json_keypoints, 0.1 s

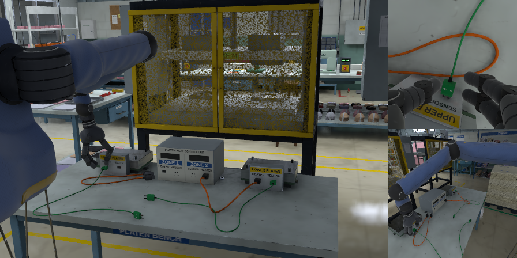R 806 73 82, 13 -13 -98, -23 96 -16, 35, tips 0 -30 177, 15 28 178, -15 28 178. Base. Camera -834 -929 700, 92 30 -24, 31 -95 -3
{"arm": {"points": [790.7, 88.4, 199.6, 812.1, 46.5, 85.9, 799.4, 99.3, 77.3], "thumb": [0.0, -29.7, 176.9], "index": [15.2, 27.8, 178.0], "middle": [-15.2, 27.6, 177.9]}, "base": [0.0, 0.0, 0.000]}

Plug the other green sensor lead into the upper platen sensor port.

{"arm": {"points": [796.5, 78.7, 203.2, 815.5, 43.9, 86.6, 805.1, 98.1, 81.9], "thumb": [0.0, -29.8, 176.8], "index": [15.2, 28.3, 178.2], "middle": [-15.2, 28.1, 178.0]}}
